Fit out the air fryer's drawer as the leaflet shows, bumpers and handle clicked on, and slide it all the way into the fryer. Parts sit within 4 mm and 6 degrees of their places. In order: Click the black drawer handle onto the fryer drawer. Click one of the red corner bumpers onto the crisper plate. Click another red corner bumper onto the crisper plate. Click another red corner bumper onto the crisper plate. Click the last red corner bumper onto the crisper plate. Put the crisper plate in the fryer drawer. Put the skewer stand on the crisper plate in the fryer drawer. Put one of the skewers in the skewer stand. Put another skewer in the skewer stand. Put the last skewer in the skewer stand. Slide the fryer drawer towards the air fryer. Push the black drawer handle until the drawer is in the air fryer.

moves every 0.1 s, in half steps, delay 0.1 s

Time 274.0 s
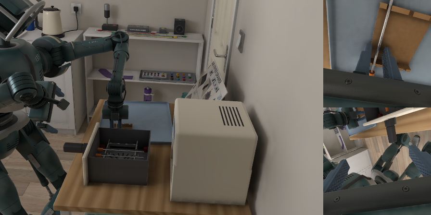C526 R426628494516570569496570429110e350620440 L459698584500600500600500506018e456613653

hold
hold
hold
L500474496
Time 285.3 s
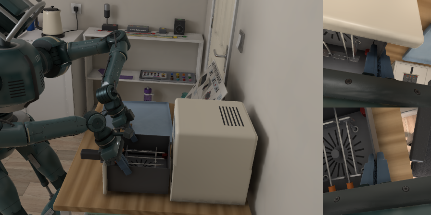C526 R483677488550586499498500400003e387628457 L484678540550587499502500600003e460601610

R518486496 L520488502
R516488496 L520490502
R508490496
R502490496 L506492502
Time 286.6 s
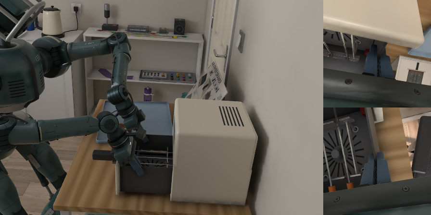C526 R494677487553585499498500400003e394629463 L495678540552585499502500600003e461603610

hold
hold
R500502500
hold
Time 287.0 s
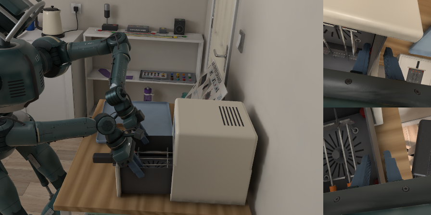C526 R494677487556583499498500400026e393629462 L495678540555583499502500600026e461603610

L500500500
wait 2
R500472500 L496480500e494480500
R494446504500500500524 L490458502e492470506
R468434523500500502500 L482434510e490462520
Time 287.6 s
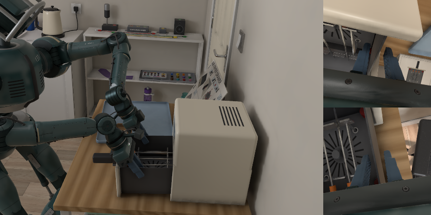C526 R494675487555583499498500400026e393629462 L495677540555583499502500600026e460602610

R441446541500500504500 L477426526e489460536
R423468557500500506500 L475430546e489460554
R415492562500500506500 L475444564e487466568
R411510566500500508500 L475452570
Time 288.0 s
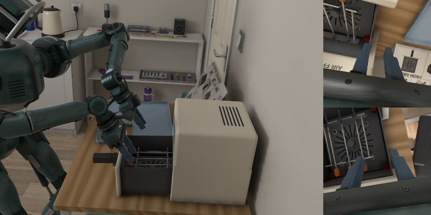C526 R483664495554584499498500400050e389622458 L491662546555583499502500600026e458593618

R409522566502500508500 L475456568
R413534562502500508500 L481466554
R421546556 L487478538
R441546543500502504500 L494488520
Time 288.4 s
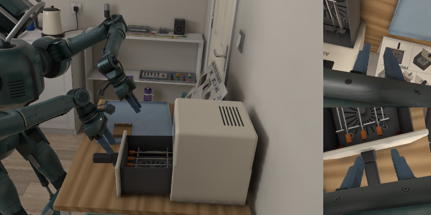C526 R464668508550587499498500400050e385623455 L485653559555583498502501600026e455589633

R459538529500502504500
R480520518
R492508506
hold
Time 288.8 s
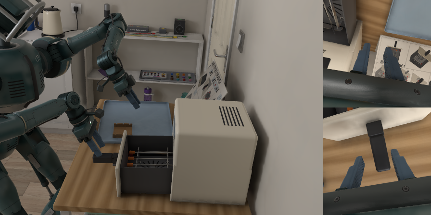C526 R455676515548588499497500400050e385626455 L485652562555583499502500600026e454588636

hold
hold
hold
R508516494e500500500
R514532490
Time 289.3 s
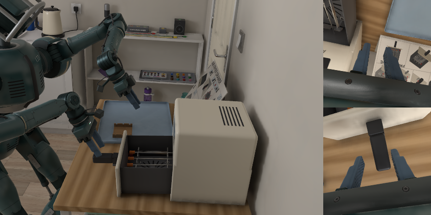C526 R455676515548588499497500400050e385626455 L485652562555584499502500600026e454588636

R516540492
R516540496
R516534496
R514528498
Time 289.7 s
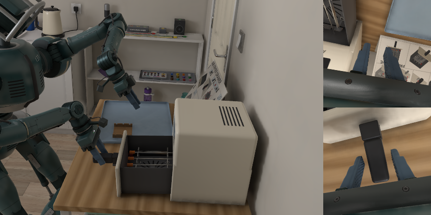C526 R459684514548588499497500400050e386629456 L485652562555584499502500600026e454588636

R508516500
hold
hold
R500500500500500500460
R500500500500500500460
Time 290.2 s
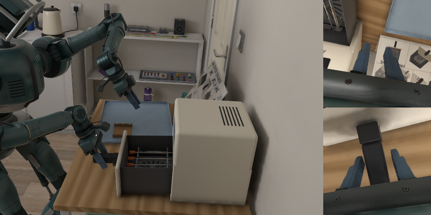C526 R460687513548588499497500400050e387631457 L485652562555584499502500600026e454588636

R500500500500500500460
R500500500500500500463
hold
hold
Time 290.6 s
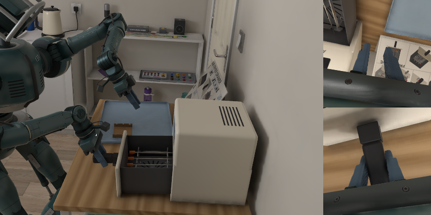C526 R460687514548588499497500400029e387631457 L485652562555584499502500600026e454588636

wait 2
R504490500500500504500
R510480502500502508500
R522478502500502508500
R536486501500502506500
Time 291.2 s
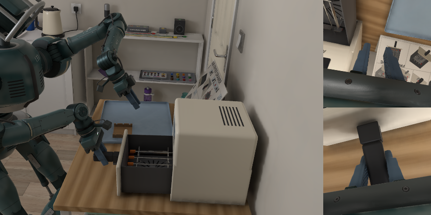C526 R461685514544590498497500400029e388630457 L485652562555583499502500600026e454588636

R552492499
R566496499
R576498499 L502502500
R576498499
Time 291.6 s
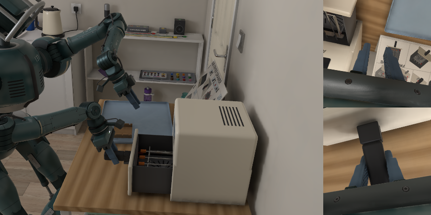C526 R472684514543590498496500400029e393629462 L485652562555583499502500600026e454588636

R574498499
R574500499
R574500497
R570500497
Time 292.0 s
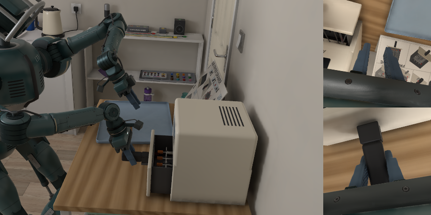C526 R488684513542591498496500400029e401629472 L485652562555583499502500600026e454588635

R560500499
R548500499
R538500499
R530500499
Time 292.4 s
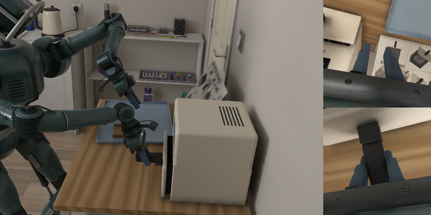C526 R500684513542591498496500400029e407630482 L485652562555583499502500600026e454588635

R528500499
R524500498
R516500500
hold
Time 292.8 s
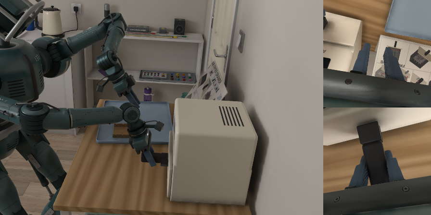C526 R504684513542591498496500400029e410630488 L484652562555583499502500600026e454588635

L504502500500500500500
R512500498
L502502500
R508500500
R504500500500502498527
hold
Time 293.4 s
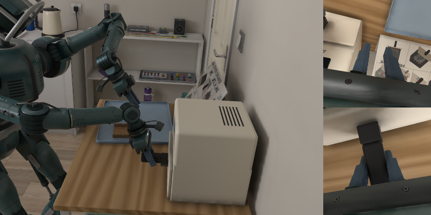C526 R504684513542591498497500400029e410630489 L484652562555583499502500600026e454588636

hold
hold
hold
hold
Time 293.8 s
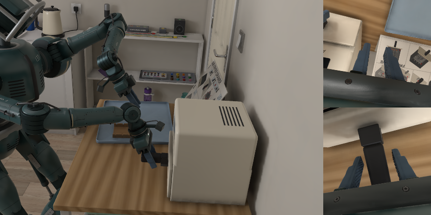C526 R504684513543590498496500400056e410630489 L485652562555583499502500600026e454588636

hold
hold
R490478500
R478452500
R462430493
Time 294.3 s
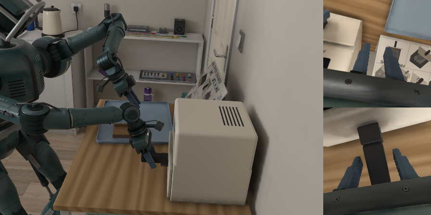C526 R503682513543590498496500400056e410629487 L485652562555583499502500600026e454588635

R450422489
R442420483
R438428481
R448444483
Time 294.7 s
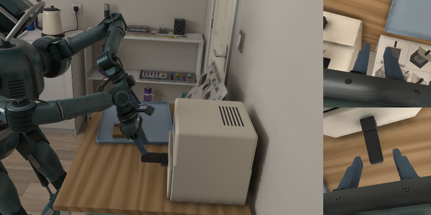C526 R494667511543590498496500400056e404621476 L485652562555583499502500600026e454588635

R464460487
R482480494
R494494498
hold
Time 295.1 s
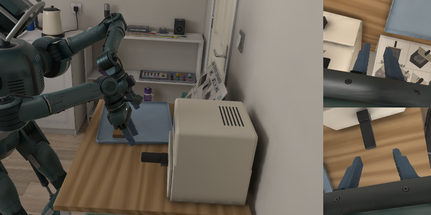C526 R485658508543590498496500400056e399616469 L485652562555583499502500600026e454588635

R500500500
hold
hold
hold
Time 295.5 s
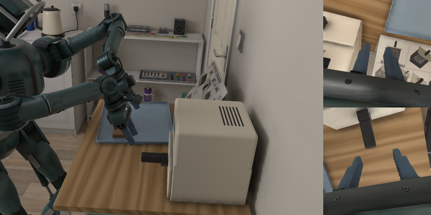C526 R485658508543590498496500400056e399616469 L485652562555583499502500600026e454588635

hold
hold
hold
hold
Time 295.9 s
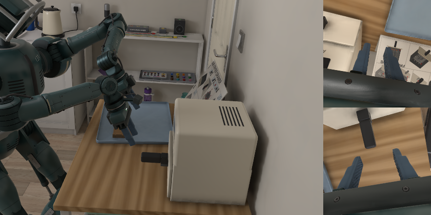C526 R485658508543590498496500400056e399616469 L485652562555583499502500600026e454588635

done
